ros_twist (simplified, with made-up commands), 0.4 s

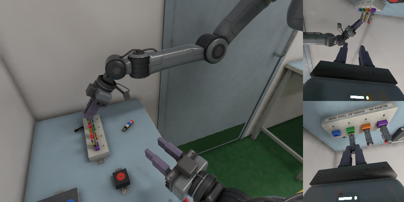R 758 -298 112, 58 -3 -81, 6 100 0, 16. L 627 -11 174, 32 -95 0, 94 32 -12, 36. Base. Camera 767 232 547, -36 -71 -61, -90 44 2

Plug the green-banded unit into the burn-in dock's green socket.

right_twist: {linear: {x: -0.002, y: -0.001, z: -0.021}, angular: {x: 0.00, y: 0.00, z: 0.00}}
right_gripper: {position: 0.000}
left_twist: {linear: {x: 0.000, y: 0.000, z: 0.000}, angular: {x: 0.00, y: 0.00, z: 0.00}}
left_gripper: {position: 0.036}
cmd_vel: {linear: {x: 0.000, y: 0.000}, angular: {z: 0.000}}
